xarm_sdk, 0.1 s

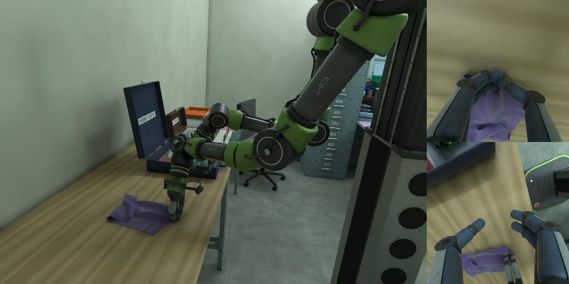R 485 -194 923, 0 0 -100, -95 31 0, 44, tips 0 -31 146, 12 30 147, -12 30 147. L 522 26 836, 7 -1 -100, 0 100 -1, 0, tips 0 5 142, 12 -1 145, -12 -7 144. Base. Camera 291 768 1356, 14 -94 -31, -99 -16 5
right.set_servo_cartesian([485.0, -193.9, 923.5, 179.9, -0.1, -108.0])
right.set_gripper_position(298)
right.move_thumb(0.0, -31.2, 145.6)
right.move_index(11.5, 29.9, 146.6)
right.move_middle(-11.5, 30.5, 146.5)
left.set_servo_cartesian([522.3, 25.8, 835.8, -179.3, 3.8, 179.9])
left.set_gripper_position(0)
left.move_thumb(0.0, 4.6, 141.6)
left.move_index(11.5, -1.2, 144.9)
left.move_middle(-11.5, -7.0, 143.8)
base.move(0.0, 0.0, 0.0)

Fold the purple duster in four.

right.set_servo_cartesian([485.3, -193.8, 923.3, 179.9, -0.1, -108.0])
right.set_gripper_position(299)
right.move_thumb(0.0, -31.1, 145.6)
right.move_index(11.5, 30.5, 146.7)
right.move_middle(-11.5, 30.7, 146.4)
left.set_servo_cartesian([522.5, 26.5, 837.0, -179.3, 3.9, 179.9])
left.move_thumb(0.0, -15.7, 128.9)
left.move_index(11.5, 18.8, 133.1)
left.move_middle(-11.5, 10.0, 135.8)
base.move(0.0, -0.2, 0.0)
